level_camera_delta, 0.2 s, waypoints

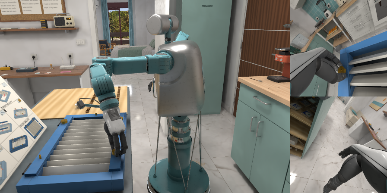R 84 545 1726, 8 100 -2, -96 8 28, 96, tips 15 -12 123, 21 106 124, 4 106 125. L -107 392 589, 0 100 1, -54 -1 84, 19, tips 15 -29 124, 21 -65 125, 4 -61 125. Base. Camera 1340, -1 33 94, 100 2 0

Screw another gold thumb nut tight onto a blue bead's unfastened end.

R500499500500500500500 L500500500500607500484t502478493i499513496m501506497 B501499500
